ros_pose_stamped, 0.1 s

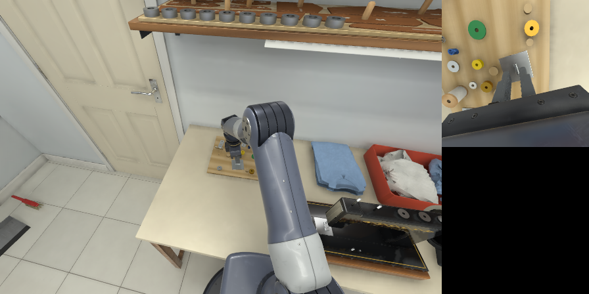R 581 198 57, 3 -18 -98, -98 -20 1, 18. Base. Camera 19 170 766, 65 13 -75, 20 -98 0
pose: {position: {x: 0.5806, y: 0.1985, z: 0.0566}, orientation: {x: 0.773, y: -0.628, z: 0.069, w: 0.059}}
gripper: {position: 0.0184}
base: {forward: 0.0000, left: 0.0000, turn_left: 0.000}

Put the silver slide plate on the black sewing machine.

pose: {position: {x: 0.5804, y: 0.1980, z: 0.0565}, orientation: {x: 0.773, y: -0.628, z: 0.069, w: 0.058}}
